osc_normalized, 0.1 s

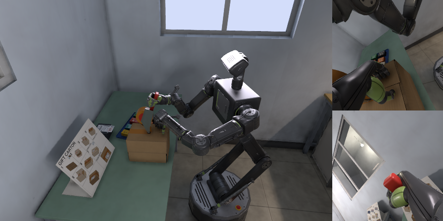R 551 -29 462, 55 83 8, 76 -54 36, 0, tips 18 60 99, 20 37 74, 4 33 73, -9 28 72, -20 29 72. L 471 -70 207, 1 -1 -100, 13 99 -1, 44, tips 14 -19 124, 21 -77 125, 4 -79 125, -13 -80 122, -28 -82 109. Base. Camera 712 1085 1177, -19 -80 -57, -97 23 -1

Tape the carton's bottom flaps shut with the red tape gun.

[0.000, 0.000, 0.000, 0.000, 0.000, 0.000, 1.00, 0.000, 0.000, 0.000, 0.000, 0.000, 0.000, 0.000, 0.000, 0.000, 0.000, 0.000, 0.000, 0.000, 0.000, 0.000, 0.000, 0.000, 0.000, 0.000, 0.000, 0.000, 0.00, 0.000, 0.000, 0.000, 0.000, 0.000, 0.000, 0.000, 0.000, 0.000, 0.000, 0.000, 0.000, 0.000, 0.000, 0.000, 0.000, 0.000, 0.000]
